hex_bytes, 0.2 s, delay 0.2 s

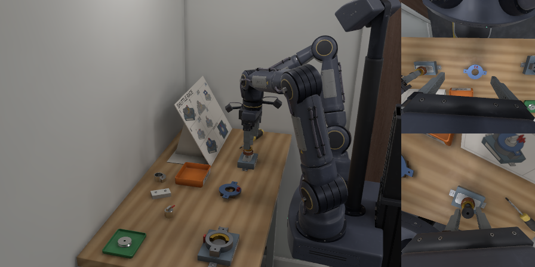R 195 778 1715, 0 100 0, -21 0 98, 36. L 178 675 1493, 0 100 0, -34 0 -94, 110. Base. Camera 1737, 0 40 92, 100 0 0

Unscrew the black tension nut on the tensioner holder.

800800800800800800D96800800800800800800000800800800
